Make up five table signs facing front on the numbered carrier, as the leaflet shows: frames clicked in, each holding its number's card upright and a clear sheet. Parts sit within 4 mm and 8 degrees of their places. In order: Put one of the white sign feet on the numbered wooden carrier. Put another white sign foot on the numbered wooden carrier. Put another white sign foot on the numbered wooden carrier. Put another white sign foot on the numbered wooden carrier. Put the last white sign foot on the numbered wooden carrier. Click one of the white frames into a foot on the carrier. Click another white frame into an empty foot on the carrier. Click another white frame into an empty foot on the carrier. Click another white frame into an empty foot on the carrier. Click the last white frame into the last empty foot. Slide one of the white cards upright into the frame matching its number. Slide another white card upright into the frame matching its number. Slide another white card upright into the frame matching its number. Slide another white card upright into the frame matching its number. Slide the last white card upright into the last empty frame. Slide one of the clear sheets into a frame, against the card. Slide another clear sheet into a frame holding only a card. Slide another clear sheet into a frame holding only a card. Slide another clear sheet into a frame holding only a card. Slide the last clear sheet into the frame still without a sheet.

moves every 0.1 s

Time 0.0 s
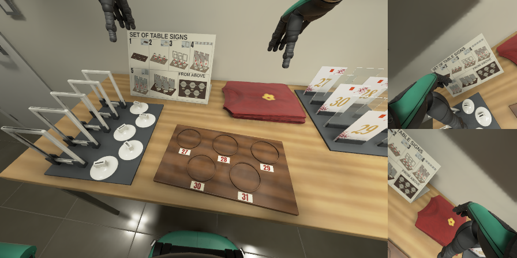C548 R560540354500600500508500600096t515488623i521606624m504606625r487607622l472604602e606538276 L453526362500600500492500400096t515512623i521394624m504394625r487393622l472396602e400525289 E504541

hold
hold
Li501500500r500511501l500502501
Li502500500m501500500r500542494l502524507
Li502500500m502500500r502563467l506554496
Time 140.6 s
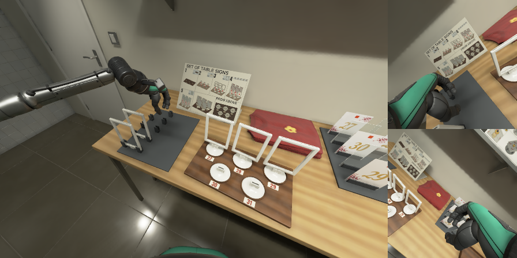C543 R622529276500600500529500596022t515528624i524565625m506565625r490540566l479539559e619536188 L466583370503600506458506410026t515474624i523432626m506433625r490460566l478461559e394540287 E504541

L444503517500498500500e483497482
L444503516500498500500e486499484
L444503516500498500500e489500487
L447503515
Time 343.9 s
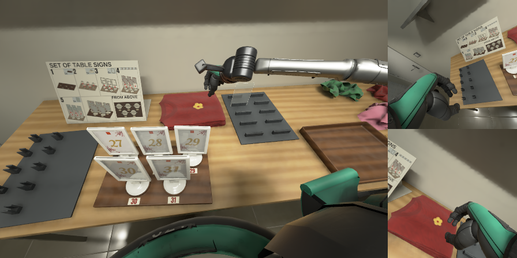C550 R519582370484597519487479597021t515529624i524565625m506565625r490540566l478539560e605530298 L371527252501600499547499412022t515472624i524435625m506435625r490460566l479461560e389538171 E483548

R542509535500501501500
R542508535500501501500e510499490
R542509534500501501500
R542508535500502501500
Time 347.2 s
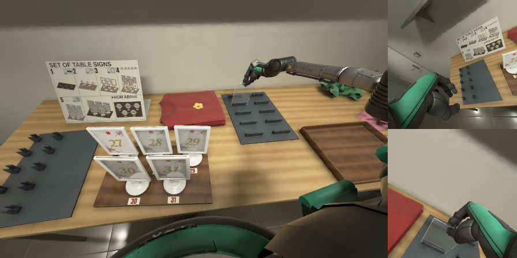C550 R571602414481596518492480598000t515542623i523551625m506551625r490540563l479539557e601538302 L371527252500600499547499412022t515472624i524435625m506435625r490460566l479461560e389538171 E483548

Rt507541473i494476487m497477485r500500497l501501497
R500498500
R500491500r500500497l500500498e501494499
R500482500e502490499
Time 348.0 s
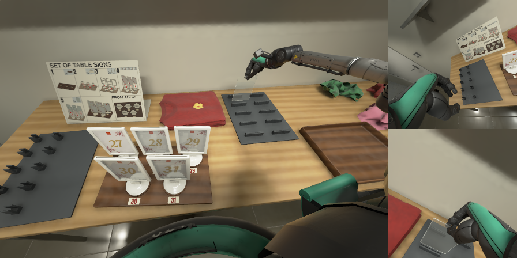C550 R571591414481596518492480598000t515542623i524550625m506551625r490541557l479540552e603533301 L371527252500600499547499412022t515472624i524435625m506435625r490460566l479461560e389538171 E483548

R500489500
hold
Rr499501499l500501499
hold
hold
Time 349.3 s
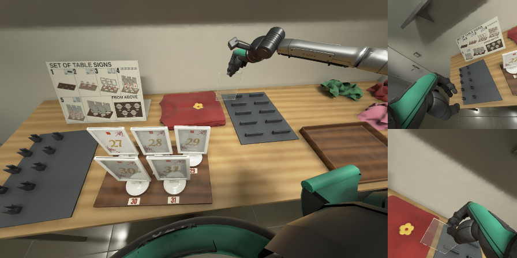C550 R540578395483597520494479598000t515542623i524550625m506551625r490542556l478542551e607529297 L371527252500600499547499412022t515472624i524435625m506435625r490460566l479461560e389538171 E483548

R451483470500501499500e491489508
R451483469499501499500e487488511
R452484469499501499500
R452484470500501499500
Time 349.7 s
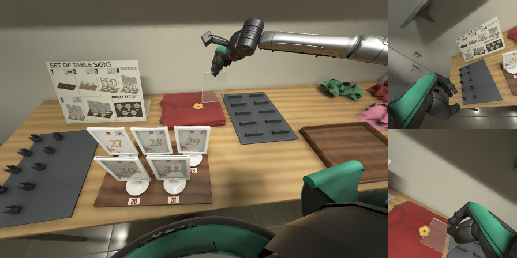C550 R521571383485597520495479598000t515542623i524550625m506550625r490542556l478542551e602524301 L371527252500600499547499412022t515472624i524435625m506435625r490460566l479461560e389538171 E483548

R452484470500501499500
R451483470500501499500
R451483469
R451484469500501498500t506540474m497477484r500501500e467483517
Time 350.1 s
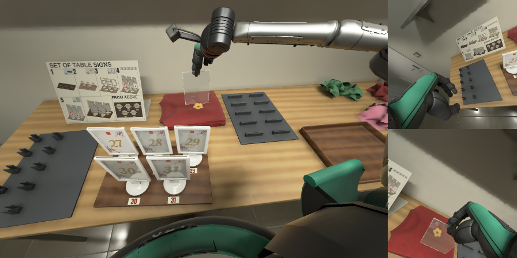C550 R502564370487597521496479598000t515542623i524550625m506550625r490542556l478542551e592520307 L371527252500600499547499412022t515472624i524435625m506435625r490460566l479461560e389538171 E483548

R452484469e462481516
R451484470
R451483470500501499500
R452484469
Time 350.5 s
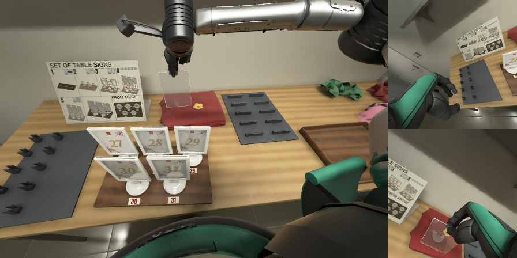C550 R482558358489597521497478598000t515542623i523550625m506550625r490543556l478542551e576513314 L371528252500600499547499412022t515472624i524435625m506435625r490460566l479461560e389538171 E483548

R452483469500501499500
R452483470500501499500
R452483470500501499500
R452483469500501499500
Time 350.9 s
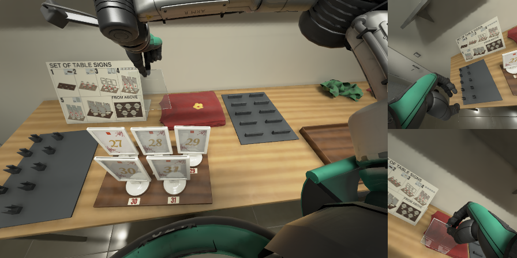C550 R463551346491597522499478598000t515542623i523550625m506550625r490543556l478542551e556507316 L371528252500600499547499412022t515472624i524435625m506435625r490460566l479461560e389538171 E483548

R452484469500501499500
R452484469501501499500
R452484470501502498500
R452483470501502498500
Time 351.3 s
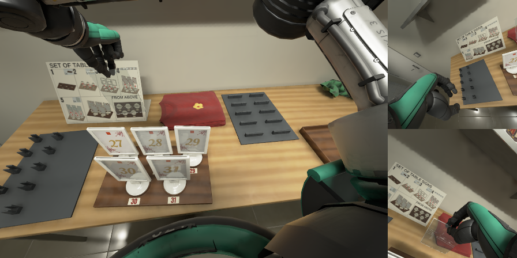C550 R443545334494597523501477597000t515542623i523550625m506550625r490543556l478542551e535503311 L371528252500600499547499412022t515472624i524435625m506435625r490460566l479461560e389538171 E483548

R453484470
R456486471
R465492477
R476498485
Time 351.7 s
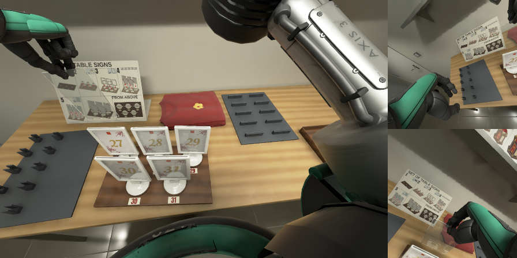C550 R429540324495597523501477597000t515542623i523550625m506550625r490543556l478542551e516501302 L371528252500600499547499412022t515472624i524435625m506435625r490460566l479461560e389538171 E483548

R489501493
hold
hold
hold
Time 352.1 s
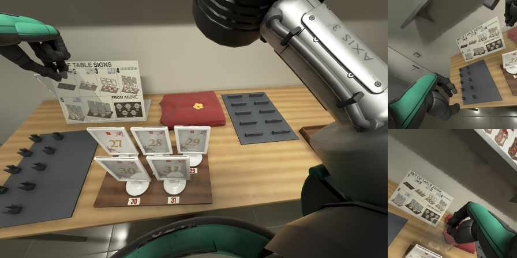C550 R425541323494597523501477597000t515542623i523550625m506550625r490543556l478542551e513502300 L371528252500600499547499412022t515472624i524435625m506435625r490460566l479461560e389538171 E483548

hold
hold
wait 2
R503506498500499499500
R505513496501498499500
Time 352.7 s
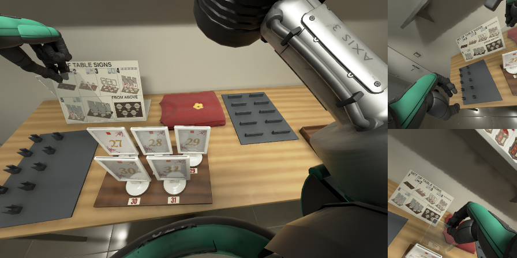C550 R426542322495597523500477597000t515542623i523550625m506550625r490543556l478542551e513502300 L371528252501600499547499412022t515472624i524435625m506435625r490460566l479461560e389538171 E483548

R504515497
R502512501
R501507502
hold
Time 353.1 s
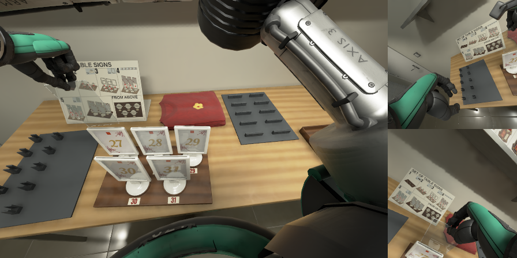C550 R427547322494597524499476597000t515542623i523550625m506550625r490543556l478542551e514503302 L371528252501600499547499412022t515472624i524435625m506435625r490460566l479461560e389538171 E483548

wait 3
R500501500i493477488
R499503500
R499504500
R500504501
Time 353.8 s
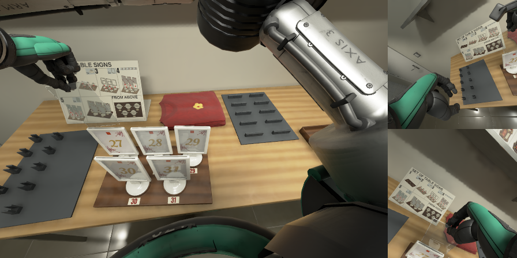C550 R427548322495597524499476597000t515542623i524550626m506550625r490543556l478542551e514504302 L371528252501600499547499412022t515472624i524435625m506435625r490460566l479461560e389538171 E483548

R500504501
R500504501
R500503501
hold
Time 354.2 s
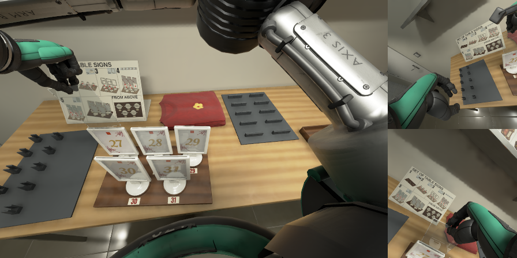C550 R427549322495597524499476597000t515542623i524550626m506550625r490543556l478542551e514505302 L371528252500600499547499412022t515472624i524435625m506435625r490460566l479461560e389538171 E483548

hold
hold
R499500511494499501500
R497500522489499501500
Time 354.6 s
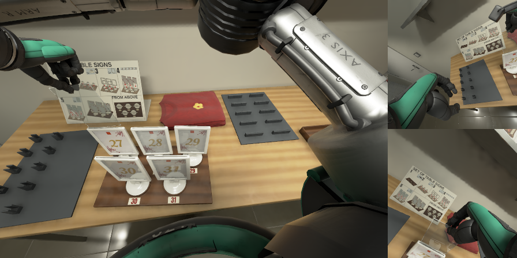C549 R426549325494598519498481598000t515542623i524550626m506550625r490543556l478542551e515505303 L371528252501600499547499412022t515472624i524435625m506435625r490460566l479461560e389538171 E483548

R498501529485499500500
R499502526486500500500
R500501517491500500500
hold
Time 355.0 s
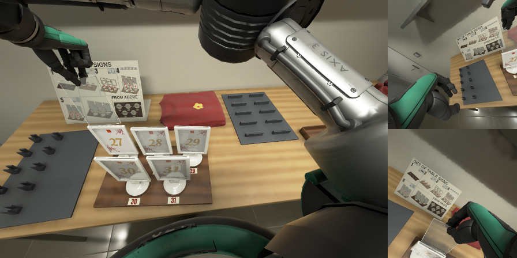C550 R426550333494600503498497600000t515542623i524550626m506550625r490543556l478542551e515509304 L371528252500600499547499412022t515472624i524435625m506435625r490460566l479461560e389538171 E483548

R500501499
R500503498
R500504499
R500504499501500500500
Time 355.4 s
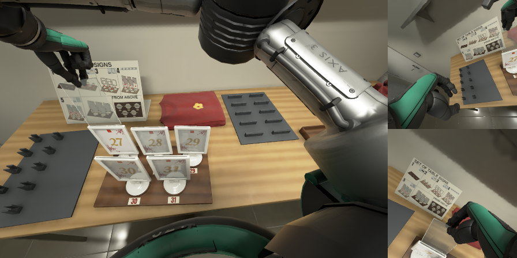C550 R425551332494600504498496600000t515542623i524550626m506550625r490543556l478542551e515509305 L371528252500600499547499412022t515472624i524435625m506435625r490460566l479461560e389538171 E483548

R501503489506500501500
R501501479511500501500
R500500472514500500500
R499500473514501499500
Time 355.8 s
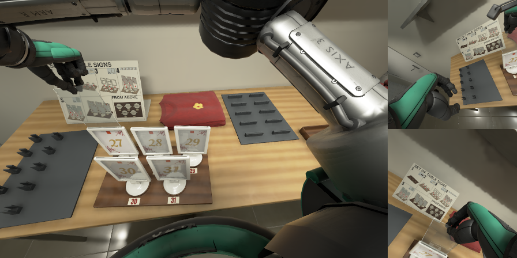C550 R426552325494598518498482598000t515542623i524550626m506550625r490543556l478542551e515507304 L371528252501600499547499412022t515472624i524435625m506435625r490460566l479461560e389538171 E483548

R499501482509501499500
hold
hold
hold
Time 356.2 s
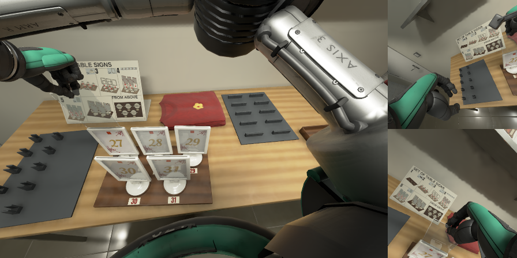C550 R425552322494597524499476597000t515542623i524550626m506550625r490543556l478542551e513505302 L371528252501600499547499412022t515472624i524435625m506435625r490460566l479461560e389538171 E483548

hold
hold
R500499499
hold
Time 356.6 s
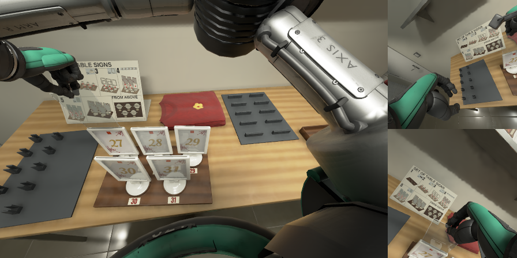C550 R425552322494597524499476597000t515542623i524550626m506550625r490543556l478542551e513506302 L371528252501600499547499412022t515472624i524435625m506435625r490460566l479461560e389538171 E483548

R501500500500500501500t505540475
R506506500500500503500e508510510
R511512500500500506500e515516517
R514516501500500509500e519516519
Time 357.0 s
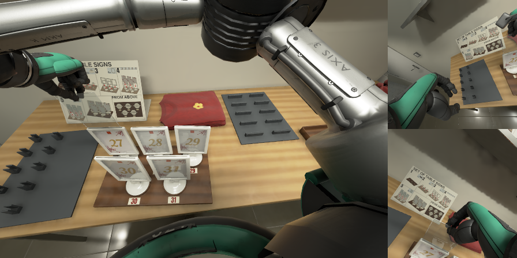C550 R428555322489597524500476597000t515542623i524550626m506550625r490543556l478542551e516509305 L371527252501600499547499412022t515472624i524435625m506435625r490460566l479461560e389538171 E483548

R513516501500500509500e519512516
R509522500500500506500e512522514
R504529500e503524509
R500535500e497528506
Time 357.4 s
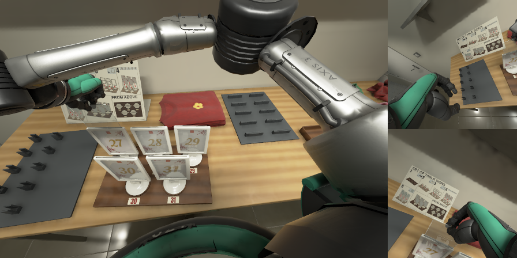C550 R431565322482595524502476597000t515542623i524550626m506550625r490543556l478542551e521516311 L371527252500600499547499412022t515472624i524435625m506435625r490460566l479461560e389538171 E483548

R499535501e497529504
R500533500e498529504
R501529500e500525503
R501524500e500524502
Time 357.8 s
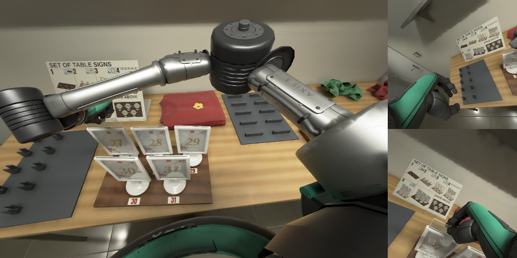C550 R430577322482595524501476597000t515542623i524550626m506550625r490543556l478542551e520527312 L371527252501600499547499412022t515472624i524435625m506435625r490460566l479461560e389538171 E483548

R501520500e500519501
R500514500
hold
R500500500
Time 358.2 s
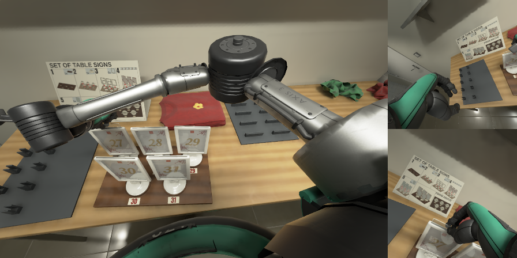C550 R431582322482595524501476597000t515542623i524550626m506550625r490543556l478542551e520532312 L371528252501600499547499412022t515472624i524435625m506435625r490460566l479461560e389538171 E483548

hold
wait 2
Rt504531483i494483491m498482488
Rt501511496i498494498m499493497
Rt500499500i500501500m500501500
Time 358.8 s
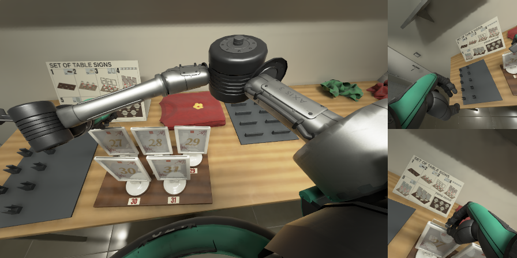C550 R431582322482595524501476597000t515540624i525551626m506551626r490543556l478542551e520532312 L371528252501600499547499412022t515472624i524435625m506435625r490460566l479461560e389538171 E483548

Ri500502500
Rt500499500i500502500m500502500
Rt500500499i501506501m500502499
Rt500496500i501509500m500507500r500499501l500499501
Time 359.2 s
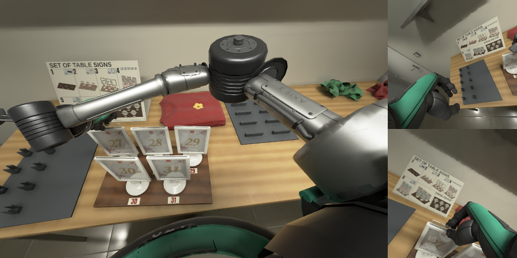C550 R431582322482595524501476597000t515537624i524552626m506553625r490543556l478542551e520532312 L371527252500600499547499412022t515472624i524435625m506435625r490460566l479461560e389538171 E483548

Rt500489500i501517499m500512500r500500503
R500499500i500516499m500511500r500499504l501498505
Rt500495500i499508499r500499503l501499504
Ri499501500r500497504
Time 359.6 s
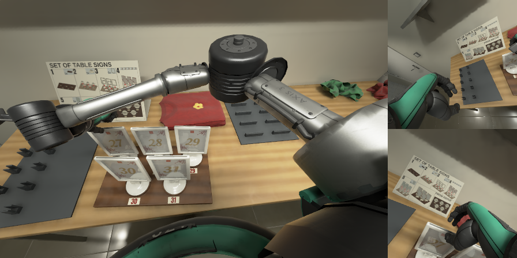C550 R431582322482595524501476597024t515528624i524567625m506565625r490542560l478540555e520532312 L371527252501600499547499412022t515472624i524435625m506435625r490460566l479461560e389538171 E483548

Rr500498504l501499503
R501496500t500496500i500503500m500504500r500498503
R503484500t500491500i500509500m500510500r500500502l500499502
R509473501t500486500i500514500m500514500r500500502l500500502
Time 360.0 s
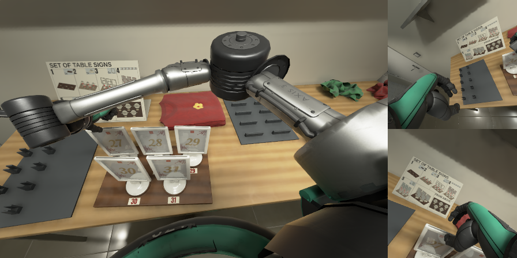C550 R431578322482595524502476597036t515522624i524572625m506573625r490539564l479538558e521531313 L371528252501600499547499412022t515472624i524435625m506435625r490460566l479461560e389538171 E483548

R525471502499500499500t500485500i500514500m500514500
R541475502498500499500r500501501e537476513
R551479503498499498500e546476513
R553480503498499498500
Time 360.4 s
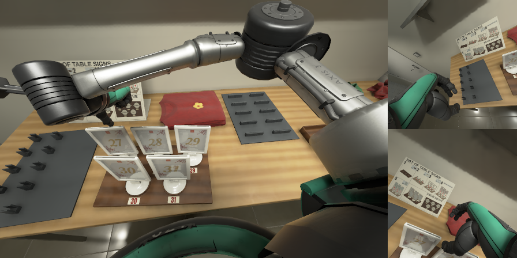C550 R447568323483596522500478598059t515509624i524584625m506584625r490540566l479539559e533523317 L371527252501600499547499412022t515472624i524435625m506435625r490460566l479461560e389538171 E483548

R552480504497499498500
R552483503497500497500
R551482503497500497500
R551482503498499497500
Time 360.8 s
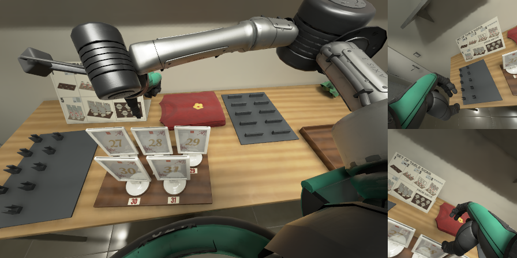C550 R468561324485597518499481598060t515509624i524584625m506584625r490540566l479539559e554519319 L371528252501600499547499412022t515472624i524435625m506435625r490460566l479461560e389538171 E483548

R549482504497499497500
R544484503
R533488502
R522493501499500499500
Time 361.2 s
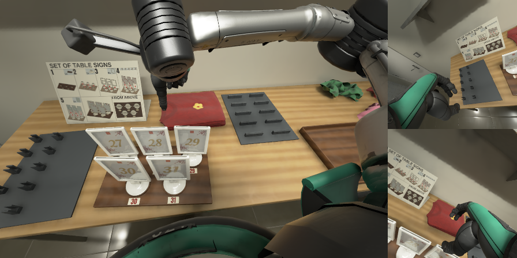C550 R484555325487598516498483599060t515509624i524584625m506584625r490540566l479539559e572517316 L371528252501600499547499412022t515472624i524435625m506435625r490460566l479461560e389538171 E483548

R510497501
hold
hold
R500500500
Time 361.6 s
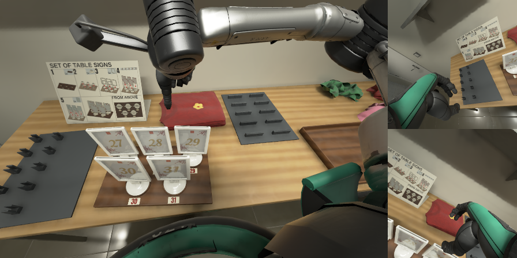C550 R485555325488598516498484599060t515509624i524584625m506584625r490540566l479539559e575517315 L371528252501600499547499412022t515472624i524435625m506435625r490460566l479461560e389538171 E483548

hold
hold
hold
hold
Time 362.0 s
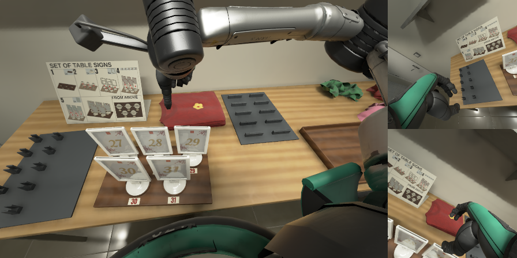C550 R485555325488598516498484599060t515509624i524584625m506584625r490540566l479539559e575517315 L371528252500600499547499412022t515472624i524435625m506435625r490460566l479461560e389538171 E483548

hold
hold
hold
hold
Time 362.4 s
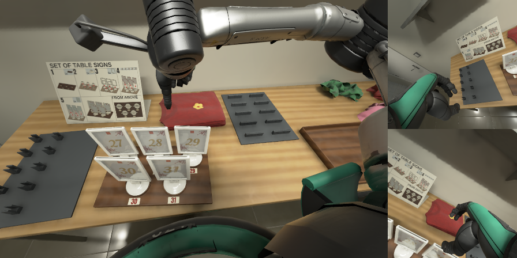C550 R485555325488598516498484599060t515509624i524584625m506584625r490540566l479539559e575517315 L371528252500600499547499412022t515472624i524435625m506435625r490460566l479461560e389538171 E483548

done
